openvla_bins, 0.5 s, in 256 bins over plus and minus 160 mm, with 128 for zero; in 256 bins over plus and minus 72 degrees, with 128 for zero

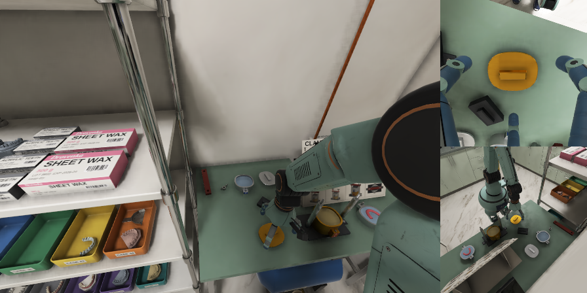R 198 300 602, 0 80 60, -99 -6 9, 125, tips 0 -70 146, 61 35 146, -61 35 147. Base. Camera 663, 0 -80 -60

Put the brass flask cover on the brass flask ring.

127 150 145 128 127 129 169 128 139 128 114 120 128 140 121 128 128 128 128
